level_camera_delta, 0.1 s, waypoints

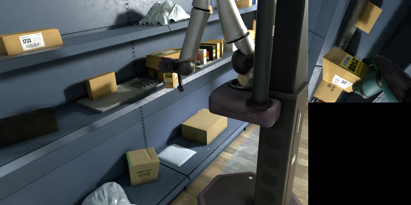R 51 323 1223, 27 19 94, -96 0 27, 38, tips 14 21 124, 23 73 126, 6 73 126, -10 43 56, -22 42 51. Base. Camera 1258, -4 39 92, 99 10 0

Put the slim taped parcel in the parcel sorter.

R500500501501501500485t502537487i498480495m499480493r500499501l500500500 B491446500
